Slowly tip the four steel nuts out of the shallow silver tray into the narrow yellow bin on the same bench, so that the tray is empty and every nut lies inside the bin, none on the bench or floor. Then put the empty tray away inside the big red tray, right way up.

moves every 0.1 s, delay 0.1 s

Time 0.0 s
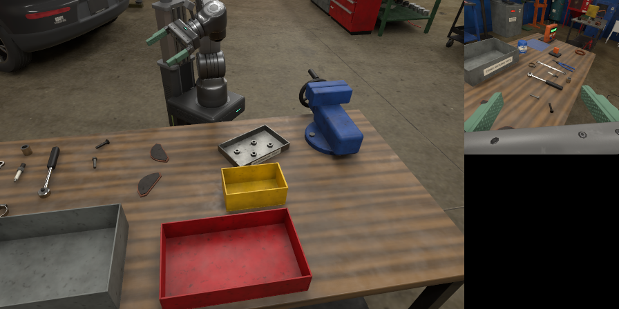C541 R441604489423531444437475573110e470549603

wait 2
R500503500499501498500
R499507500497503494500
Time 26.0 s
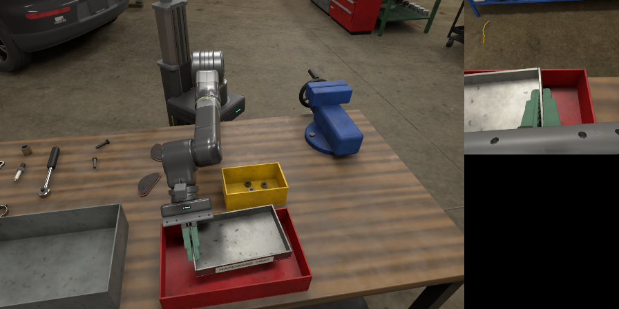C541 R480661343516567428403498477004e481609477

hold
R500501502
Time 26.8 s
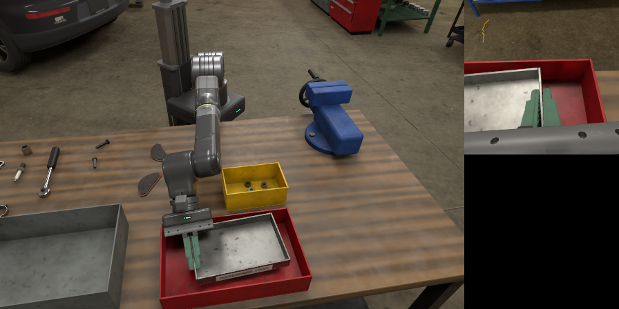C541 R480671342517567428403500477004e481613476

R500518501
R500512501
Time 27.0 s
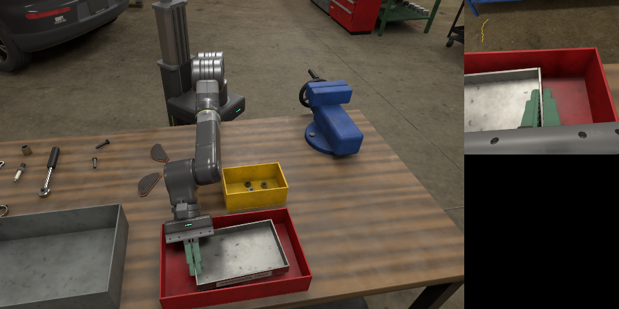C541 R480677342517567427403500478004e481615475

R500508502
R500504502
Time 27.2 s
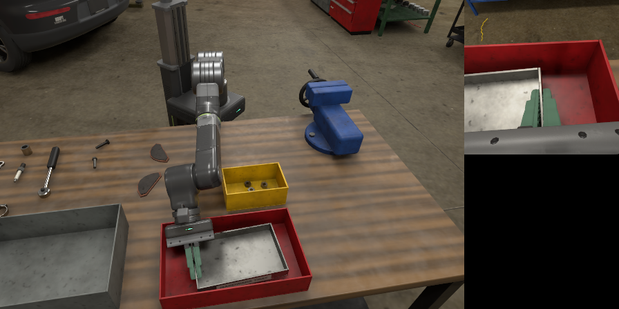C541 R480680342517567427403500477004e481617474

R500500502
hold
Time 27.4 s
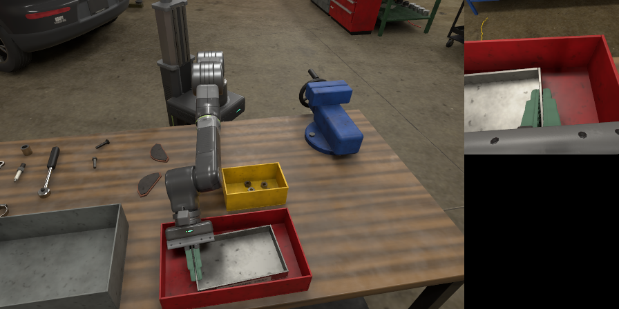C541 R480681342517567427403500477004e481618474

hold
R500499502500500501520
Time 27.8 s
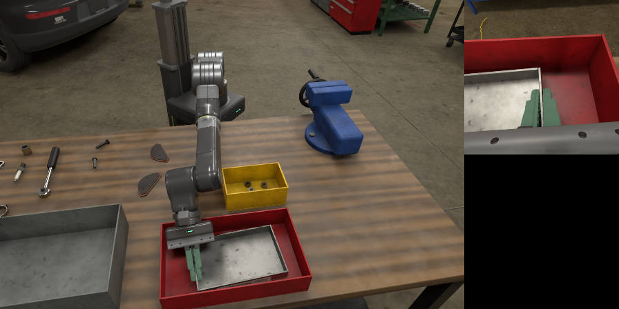C541 R480681342516567427403500477004e482618474

hold
hold
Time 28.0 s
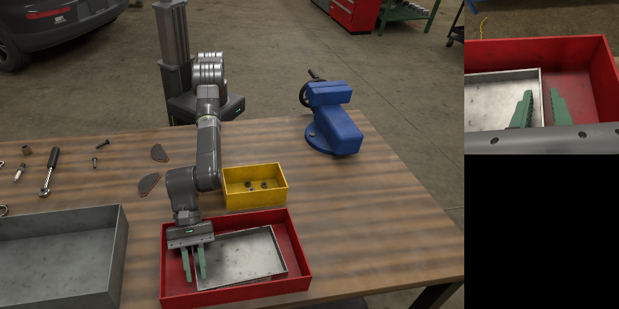C541 R480681342516567428403500477024e482618474

hold
R499498501
R499496501
R500492502
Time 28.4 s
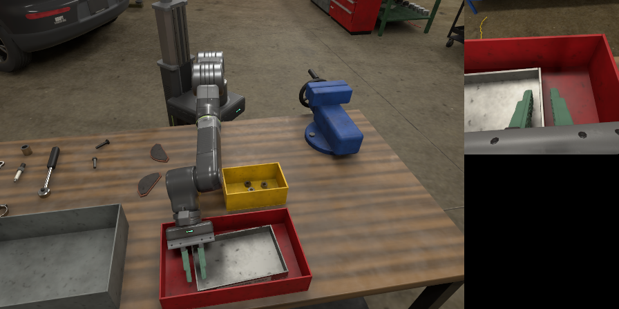C541 R480681342516567428403500477024e482618474

R500482502
R500473503500499500500
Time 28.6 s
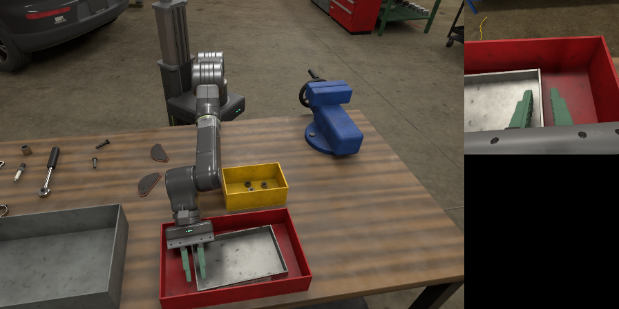C541 R480680342516567428403500477024e482617474

R500466509501498500500
R501463518501498500536
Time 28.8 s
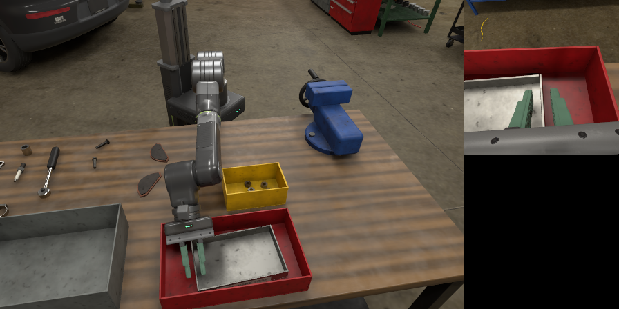C541 R480675342517567428403500477024e481615475

R503465530502497500500
R505470540502496500500
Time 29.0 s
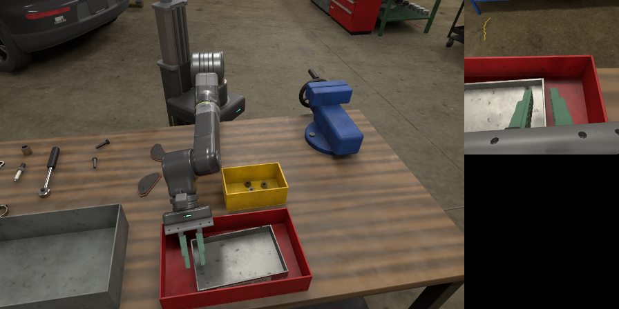C541 R480667345518568429403500475024e481608478

R505476547502497501500
R506481550502497501500
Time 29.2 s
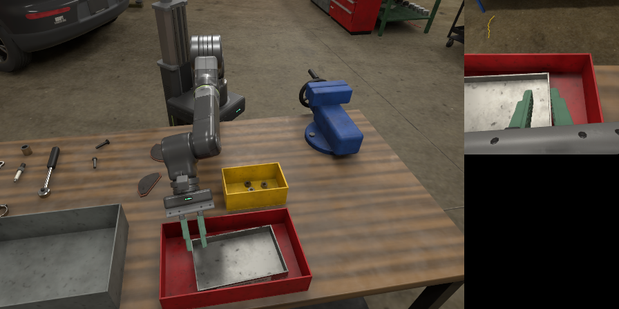C541 R481661353520569430404500473024e481596484

R506485552502497501500
R506488553502498500500
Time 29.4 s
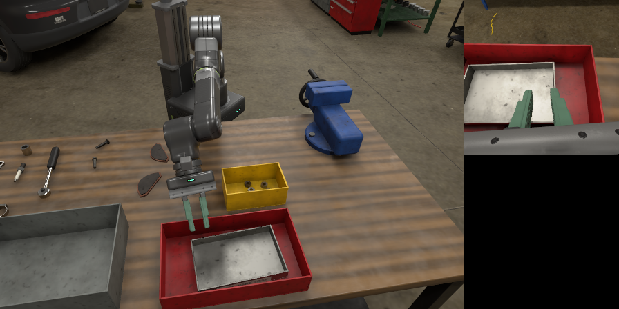C541 R482657364521569431404499471024e481585492

R507490554502498500500
R507491554502497500500
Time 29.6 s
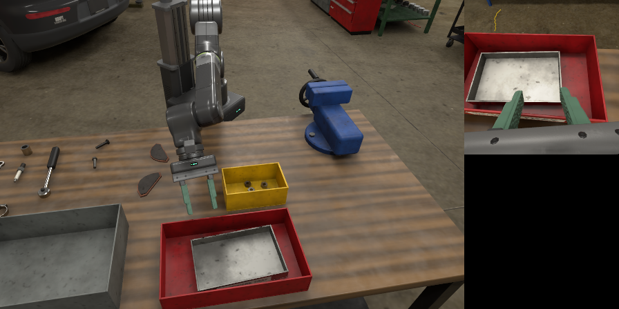C541 R483654375522570432405500469060e481576500

R506493553502498500500
R506494554502498501500
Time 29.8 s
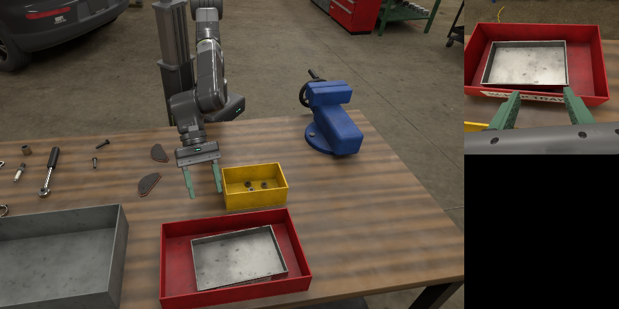C541 R485652386523571433405500467060e481569509

R507494554502498501500
R507495553
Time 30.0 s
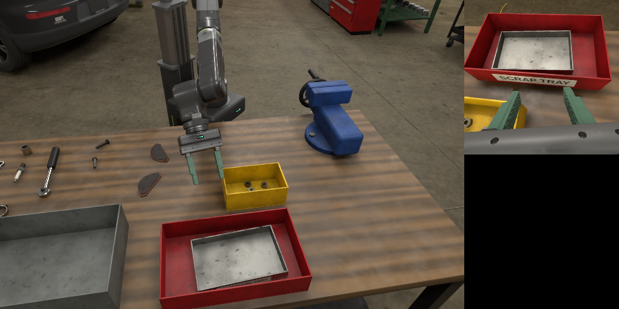C541 R486651398523572434406500466060e481563517

R506496549501499500500
R505497543501498500500
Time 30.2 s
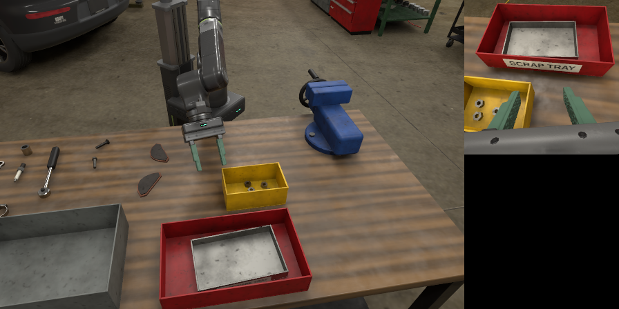C541 R487650409524572435406500465060e481558526

R503498530
R502499517
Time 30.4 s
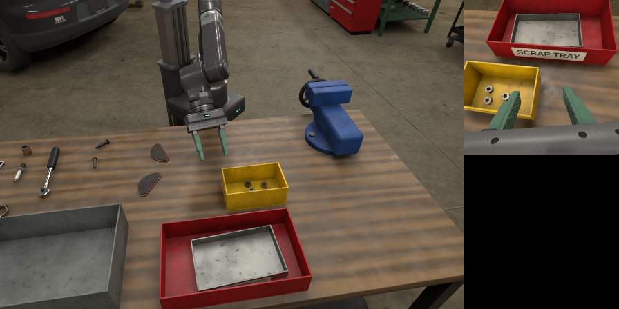C541 R489649418524572436407500464060e481554533

R502499507501500500500
hold
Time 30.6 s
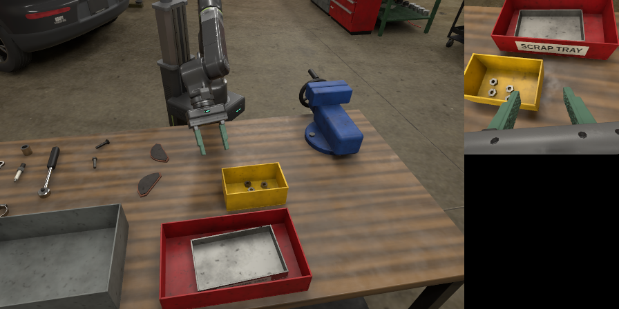C541 R489649422525573436407500464060e481553536

hold
R500500501
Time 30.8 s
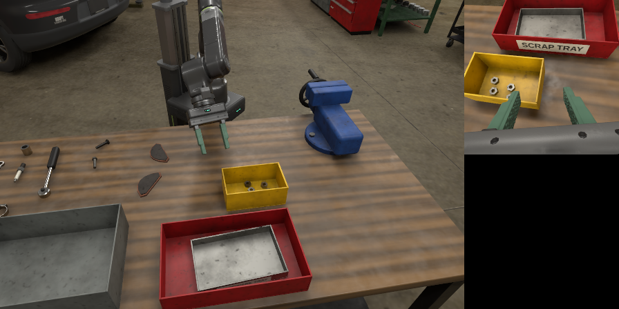C541 R489649423525573436407500464060e481553537

hold
hold
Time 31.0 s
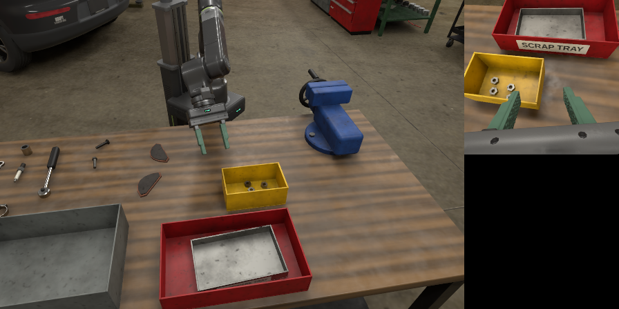C541 R489649423525573436407500464060e481553536

hold
hold
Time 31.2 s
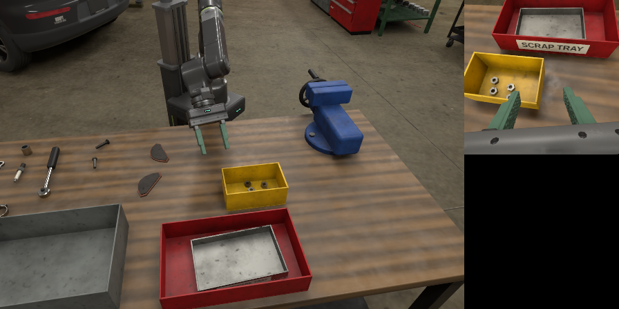C541 R489649423525573436407500464060e481553536

hold
hold
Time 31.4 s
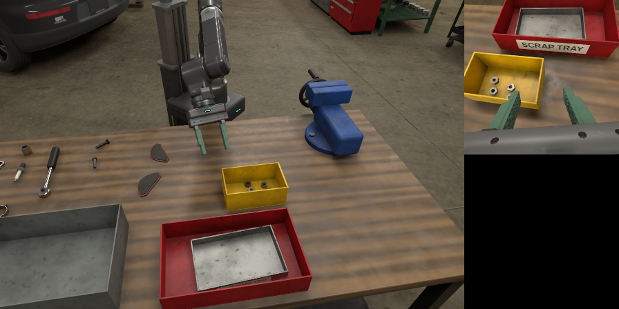C541 R489649423525573436407500464060e481553536

hold
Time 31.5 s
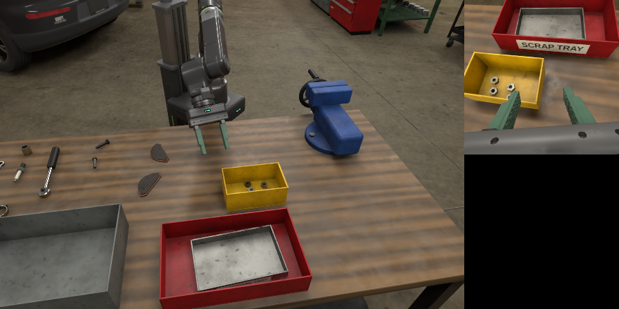C541 R489649423525573436407500464060e481553536

hold
hold
R500499501
done
